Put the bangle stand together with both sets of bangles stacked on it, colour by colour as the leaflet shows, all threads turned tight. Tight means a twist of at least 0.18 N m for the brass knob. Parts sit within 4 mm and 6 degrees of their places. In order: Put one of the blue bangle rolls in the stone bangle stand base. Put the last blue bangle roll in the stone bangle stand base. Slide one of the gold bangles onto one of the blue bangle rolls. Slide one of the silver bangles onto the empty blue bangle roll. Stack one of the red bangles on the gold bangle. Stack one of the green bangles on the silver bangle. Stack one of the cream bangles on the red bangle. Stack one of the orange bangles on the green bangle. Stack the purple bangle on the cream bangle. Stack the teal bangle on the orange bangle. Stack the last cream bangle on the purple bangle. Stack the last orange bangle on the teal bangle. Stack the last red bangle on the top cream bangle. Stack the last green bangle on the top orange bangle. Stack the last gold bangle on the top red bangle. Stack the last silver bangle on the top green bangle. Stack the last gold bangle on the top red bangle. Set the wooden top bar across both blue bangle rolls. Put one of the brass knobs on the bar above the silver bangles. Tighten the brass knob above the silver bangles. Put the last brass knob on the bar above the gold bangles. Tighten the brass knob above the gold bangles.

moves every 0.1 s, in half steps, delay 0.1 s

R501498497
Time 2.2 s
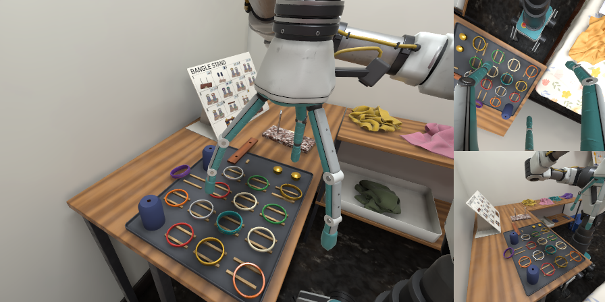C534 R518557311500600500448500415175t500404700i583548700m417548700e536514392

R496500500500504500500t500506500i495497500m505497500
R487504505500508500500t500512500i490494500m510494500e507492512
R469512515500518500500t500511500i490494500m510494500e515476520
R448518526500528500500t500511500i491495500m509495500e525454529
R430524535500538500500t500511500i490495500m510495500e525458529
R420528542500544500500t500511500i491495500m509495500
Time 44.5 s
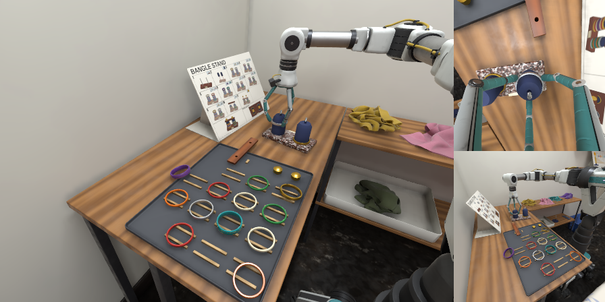C534 R554604456500600500480500598060t500465699i531518699m467518699e642526443

R501534497500502500500t500503500i497498500m503498500
Rt500499500i501500500m500501500
Rt500499500i501501500m499501500
Rt500498500i501501500m499501500
Rt500498500i502501500m498501500
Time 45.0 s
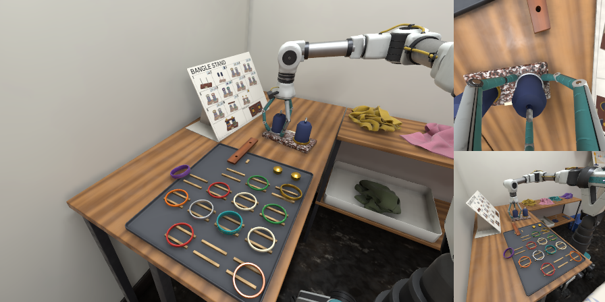C534 R554613456500600500480500598063t500463699i532518699m466520699e641528443

Rt500495500i505503500m496502500
Ri506504500
Rt500497500i506504500m499501500
R501490497
R501476497
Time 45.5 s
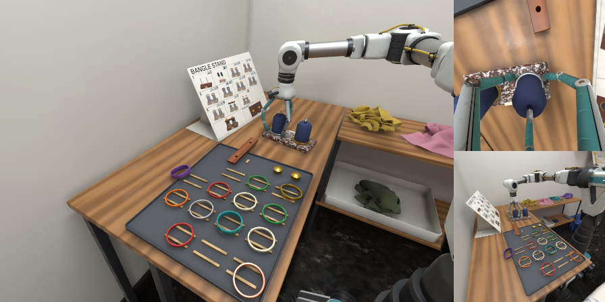C534 R554613456500600500480500598074t500458699i538522699m462522699e641528443

R501446497i500499500
R501412497i498499500
R498384494i498499500
R495370487e492470501
R480382467500502500500e482470503
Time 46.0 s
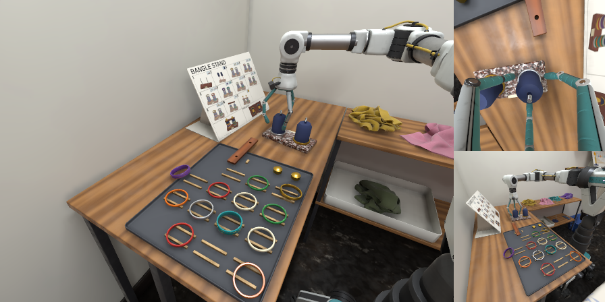C534 R554602456500600500480500598074t500457699i538522699m463522699e642526443

R460416441e464474506
R440456412
R425484392
R419500382500502500500
R416506377500502500500
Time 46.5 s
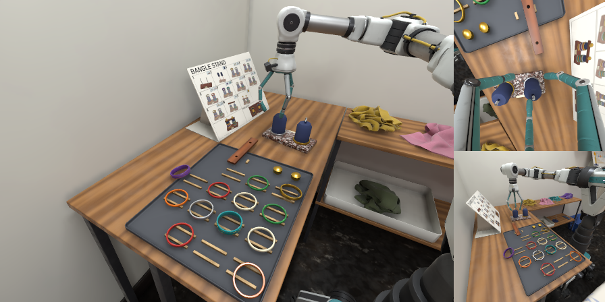C534 R546586444500600500481500598074t500457699i538522699m463522699e634521444

R417510374e399496503
R416512375500502500500e393494499
R416514375e394494494
R416514375498504501500
R417516374
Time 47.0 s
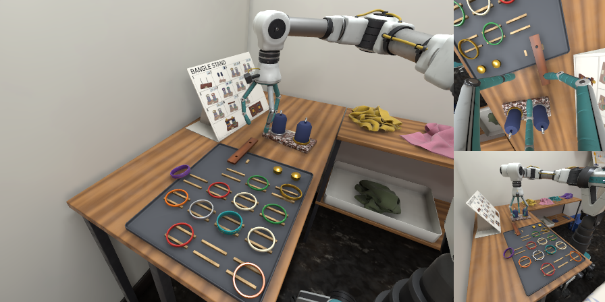C534 R529589420500600500483500598074t500457699i538522699m463522699e613520445

R416516375
R416514375501502502500
R416514375501502502500e380502461
R416514375e379500453
R416514377e383504447
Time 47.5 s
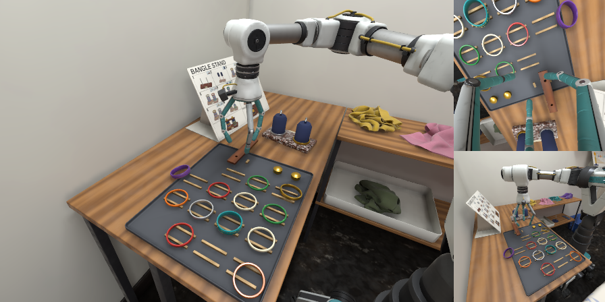C534 R512592395501600500484500599074t500457699i538522699m463522699e588520439

R421526383498502501500e393510445
R432544398e406522446
R451556423501502502500
R470558454
R486546478
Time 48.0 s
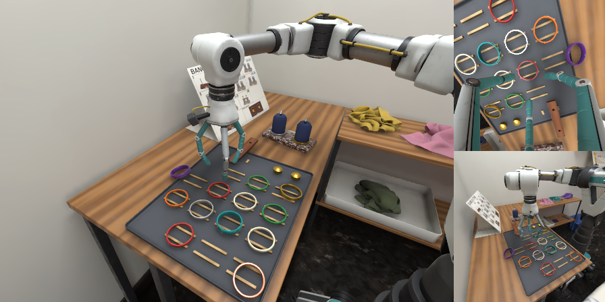C534 R496599374501600500486500599074t500457699i538522699m463522699e566522428

hold
R500510496
hold
hold
hold
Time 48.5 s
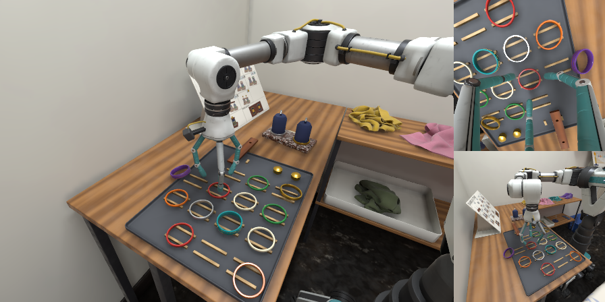C534 R495605371500600500486500599074t500457699i538522699m463522699e564525426

R501508497
R501518497
R501538497
R501552497
R501552497
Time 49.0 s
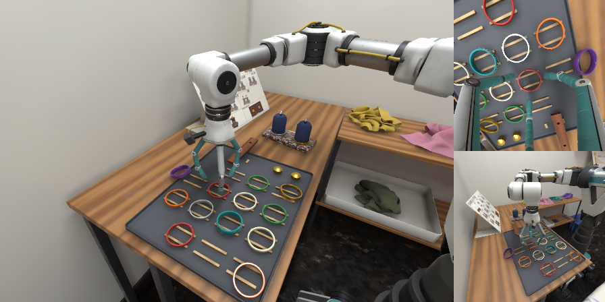C534 R495608371500600500486500599074t500457699i538522699m463522699e564526426

R503544497500500500500t500502500i498499500m502499500
R501526497t500508500i493496500m507496500
R500514496t500512500i490494500m510494500
Rt500501500i498499500m501499500
R501502497t500503499i494496499m506496499
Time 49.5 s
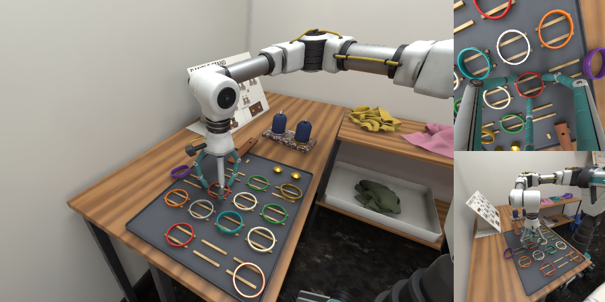C534 R495616371500600500486500599061t500464699i533519700m467519700e564531426

Rt500508498i489493497m512493497
Rt500510498i486492497m515492497
hold
hold
R502484499
R505466502
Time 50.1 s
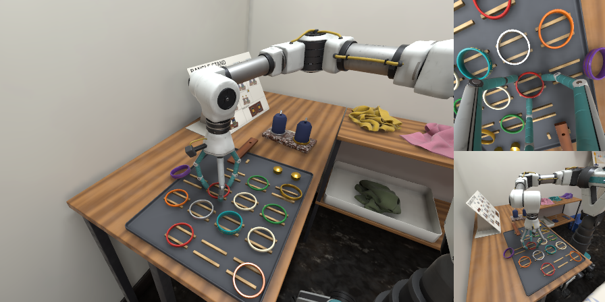C534 R495616371500600500486500599060t500465699i532518699m468518699e564531426

R522440517
R545426535500498500500
R572430559
R595442578500496500500
R605454586499496498500
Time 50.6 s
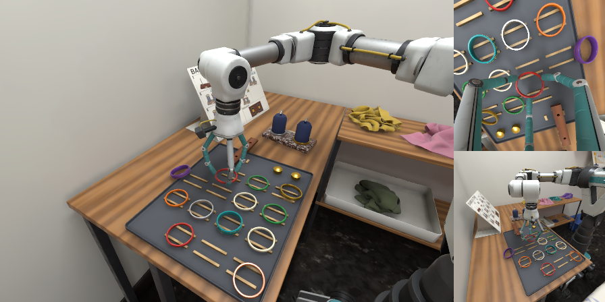C534 R502605378499600500485500599060t500465699i532518699m468518699e570526431

R611460590499496498500
R612464592499496498500e642484549
R612464592499496498500
R612462592501496497500
R611462590501496497500
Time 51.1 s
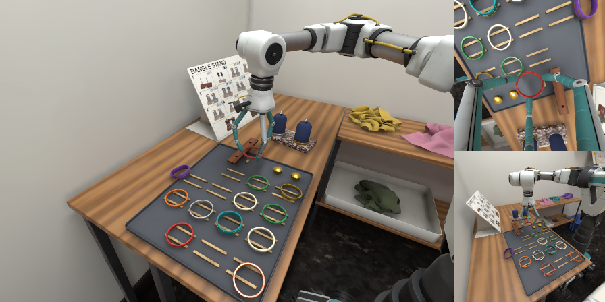C534 R524597396499600499482501598060t500465699i532518699m468518699e597522442

R611462590502496499500
R612464592502496499500
R612464592501496497500
R612464592499496498500i486494497m514493497
R612466592499496498500
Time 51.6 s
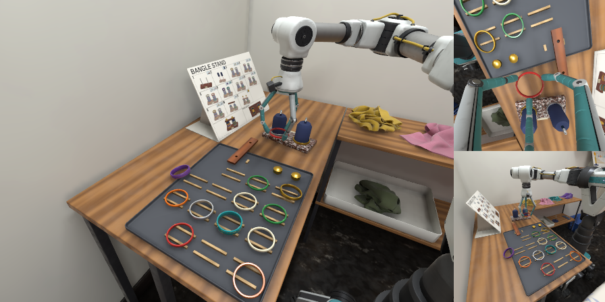C534 R547591416499600500479500598060t500465699i532518699m468518699e628522445

R612470592499496498500
R610478588502496499500
R602484585502496499500
R585490569
R561494548501498497500
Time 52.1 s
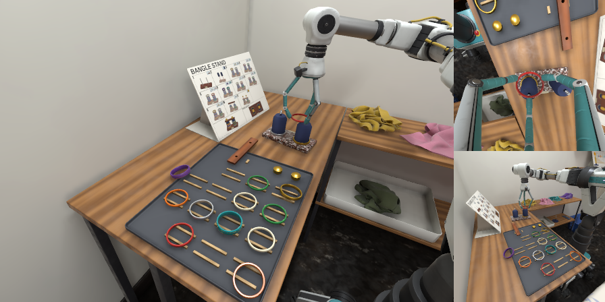C534 R568586434499600499477500597060t500465698i532519699m468518699e655524439

R535496527
hold
hold
hold
hold
hold
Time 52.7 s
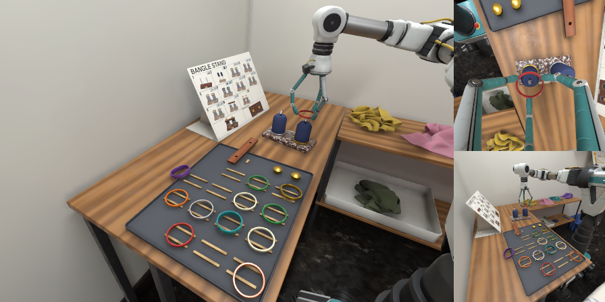C534 R574586439500600500476500597060t500465698i532519699m468518699e662525436

hold
R501512497
R501530497
R501564497
R501592497
R501608497501498502500
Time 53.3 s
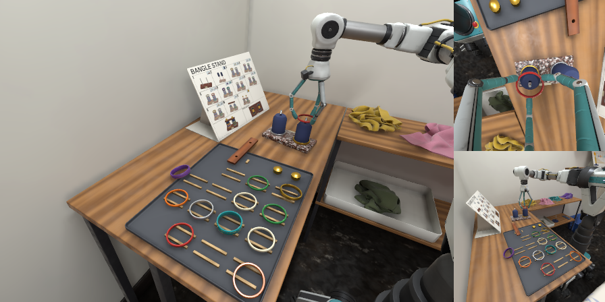C534 R574592439500600500476500597060t500465698i532519699m468518699e662525436

R501610497
R501588497
R501562497t500506499i490495498m511495498
R501532497501502502500t500502500i496498500m504498500
R501514497t500499500i501500500m499500500
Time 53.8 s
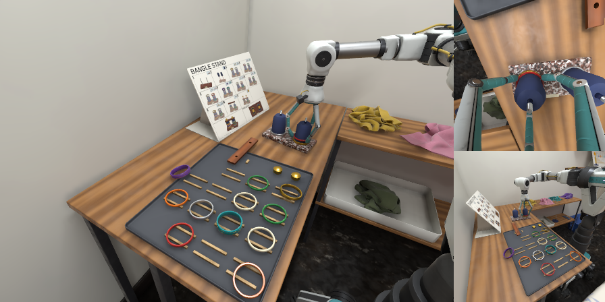C534 R574610439500600500475500597060t500465699i532519699m468518699e662527436

Rt500499500i501501500m499500500
R501500497500502500500t500498500i501501500m498501500
Rt500498500i502501500m498501500
Rt500495500i503502500m496502500
Rm497502500
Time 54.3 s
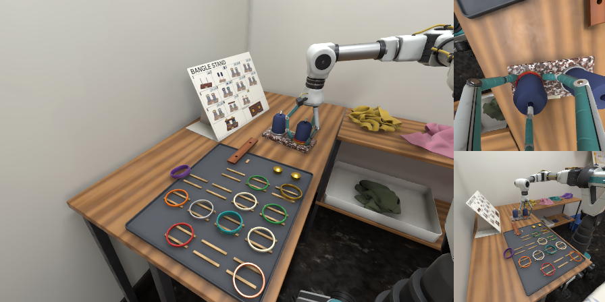C534 R574612439500600500477500597066t500461699i535520699m465520699e663528436

Rt500497501
R499488498t500498501
R499474498
R499448498
R501414497
R497388493
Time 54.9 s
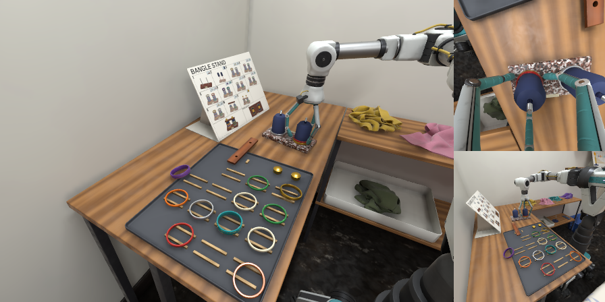C534 R574609439500600500477500597073t500457700i537521699m463521699e663527436

R494374485
R476388469
R457422442e449484523
R433458417499502498500e427480532
R417486400
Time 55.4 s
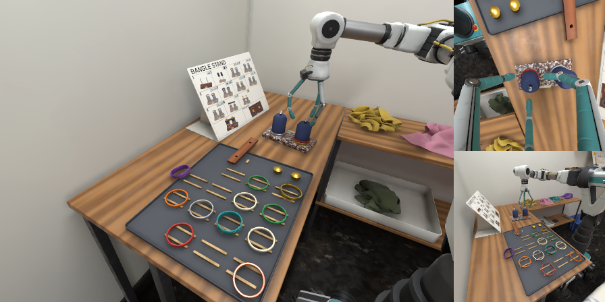C534 R571588436499600500477500597073t500457700i537521699m463521699e660525437

R411504390500504500500
R409512386
R409518384
R409520384500502500500
R407520385e359492511
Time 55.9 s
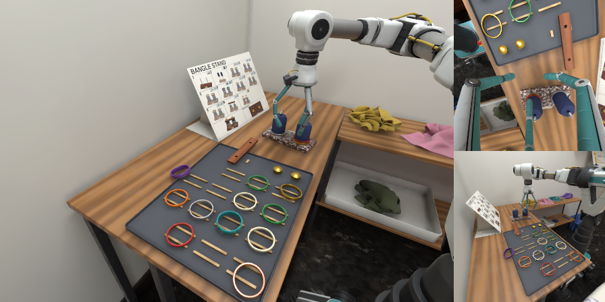C534 R554588415500600500479500598073t500457700i537521699m463521699e637522444

R407520385500504500500e358490503
R409520384e356492493
R409520384e354498483
R416532392499502503500e370508478
R426550405499502503500
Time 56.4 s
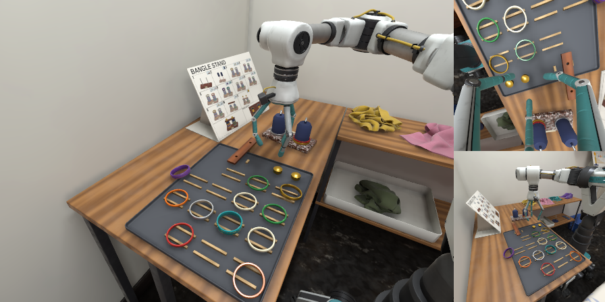C534 R535593393501600500480500598073t500457700i537521699m463521699e606520444

R447562431
R469560457
R485544480
R496526491
hold
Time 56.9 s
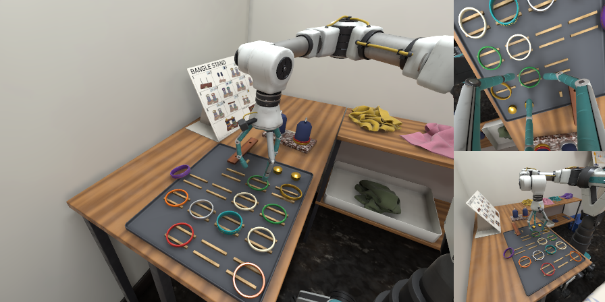C534 R525603380500600500481500598073t500457700i537521699m463521699e589524440

R501502497
hold
hold
R501506497500504500500
R501516497500508500500
R501538497500510500500
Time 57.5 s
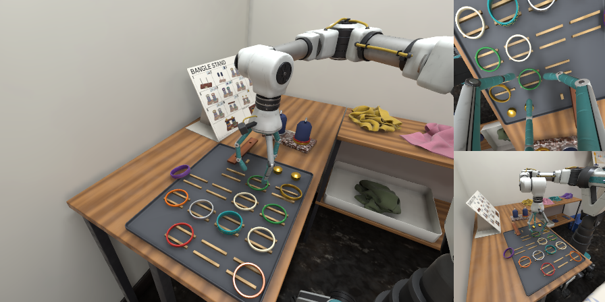C534 R524605379500600500482500598073t500457700i537521699m463521699e589525440

R500552496500508500500
R500552496
R501544497t500503500i498499500m502499500
R501526497t500509500i493496500m507496500
R501516497t500512500i490494500m510494500
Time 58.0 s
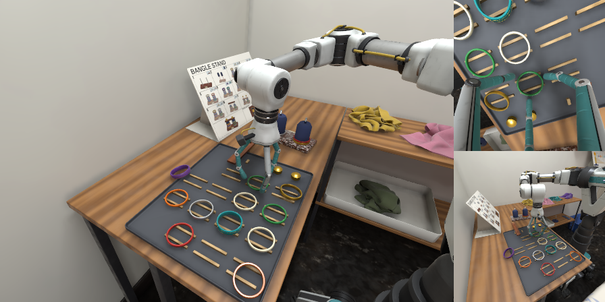C534 R525614379500600500486500599072t500457700i537521699m463521699e588529439

Rt500504499i495497499m505497499
Rt500505498i491495498m510495498
Rt500509498i486492497m515492497
Rm514493497
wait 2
R501488497
R503472501
